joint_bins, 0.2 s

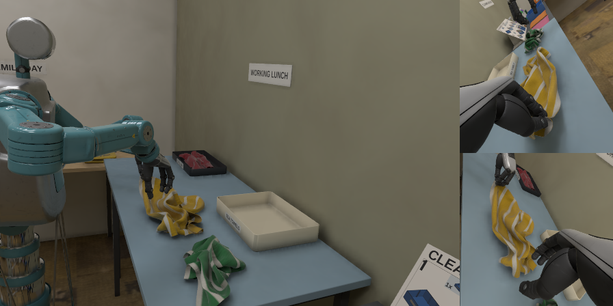R joints 80 81 -79 127 80 -51 8, 413 -272 171, 0 0 -100, 76 65 0, 44, tips 15 17 124, 21 77 125, 4 76 125. L joints 41 34 -39 113 62 -80 -15, 437 108 99, -1 1 -100, -40 92 1, 0, tips 15 -37 124, 22 -48 125, 8 -48 126. Torso joints 345. Base. Camera 207 -1276 551, 39 89 -24, 92 -38 5

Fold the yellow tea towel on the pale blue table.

128 128 128 128 128 128 128 118 128 128 128 128 128 128 128 128 128 128 131 130 129 132 128 125 0 128 128 128 128 128 128 128 128 128 128 128 128 128
